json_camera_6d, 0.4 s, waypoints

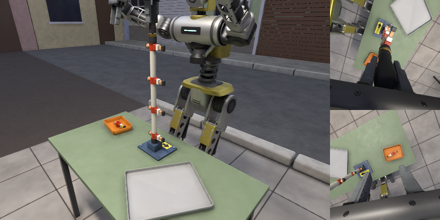R -238 -418 953, -21 93 29, -53 -36 77, 55. L -50 -346 769, -1 91 41, -57 33 -75, 31. Base. Camera 1224, 1 -91 -41
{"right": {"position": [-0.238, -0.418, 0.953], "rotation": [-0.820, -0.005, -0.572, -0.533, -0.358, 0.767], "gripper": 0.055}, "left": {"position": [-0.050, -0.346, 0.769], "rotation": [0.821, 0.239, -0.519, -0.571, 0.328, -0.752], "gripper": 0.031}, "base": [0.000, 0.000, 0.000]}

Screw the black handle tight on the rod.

{"right": {"position": [-0.238, -0.418, 0.953], "rotation": [-0.826, -0.002, -0.564, -0.527, -0.353, 0.773], "gripper": 0.055}, "left": {"position": [-0.050, -0.347, 0.770], "rotation": [0.969, 0.107, -0.223, -0.247, 0.392, -0.886], "gripper": 0.046}, "base": [0.000, 0.000, -0.001]}
